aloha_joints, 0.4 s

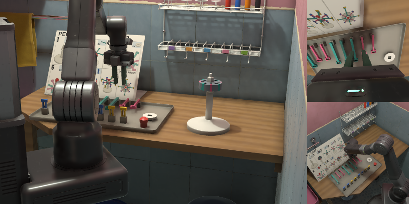R joints -62 38 83 -1 56 19, 369 427 116, 4 3 -100, 68 -73 0, 24. Torso joints 421. Base. Camera -300 -1207 609, 43 85 -31, 90 -45 1
[-1.076, 0.670, 1.451, -0.026, 0.970, 0.337, 0.22, 0.421, 0.000, 0.000, 0.000]

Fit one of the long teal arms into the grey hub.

[-1.112, 0.769, 1.463, -0.019, 0.851, 0.290, 0.22, 0.421, 0.000, 0.000, 0.000]
